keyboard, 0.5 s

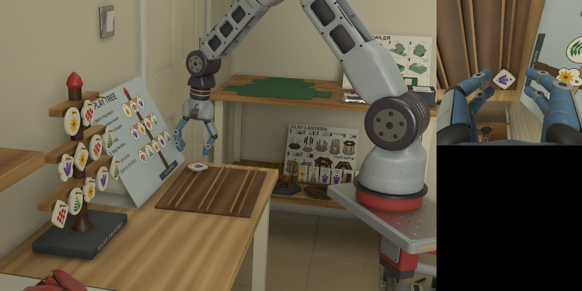R -60 523 1645, -10 99 3, -99 -10 8, 56, tips 18 -36 146, 18 36 146, -18 36 147, -18 -36 147. Base. Camera 614, 1 30 95, 100 -2 0

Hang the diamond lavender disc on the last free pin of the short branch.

> d8 f33 w24 k1 e1 l4
